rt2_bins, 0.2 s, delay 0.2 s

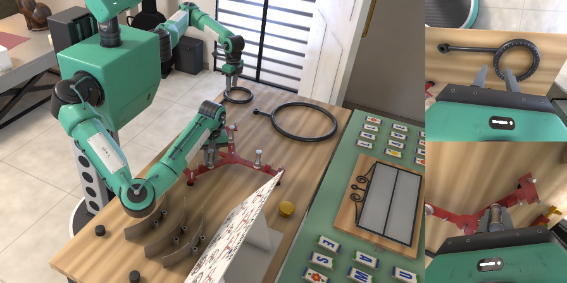R 478 -27 76, 1 -1 -100, -77 -64 0, 24. L 315 474 90, 0 0 -100, 13 99 0, 40. Base. Camera 968 -973 1006, -36 70 -62, 88 48 3

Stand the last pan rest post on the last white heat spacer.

0 129 128 128 128 127 97 255 128 128 128 128 128 128 161 128 128 128
